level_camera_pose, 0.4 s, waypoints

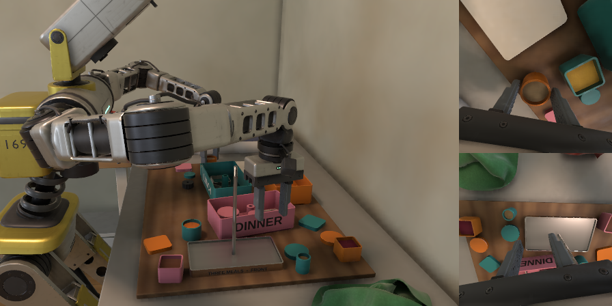R 93 386 726, 0 100 0, -92 0 -40, 45. L -61 486 1301, 0 100 0, -59 0 -81, 54. Base. Camera 1310, 1 34 94, 100 -2 0
R523596432500600500408500460045 L485622575500600500441500419054 B500500500

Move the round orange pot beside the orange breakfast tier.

L485622575500600500441500419048
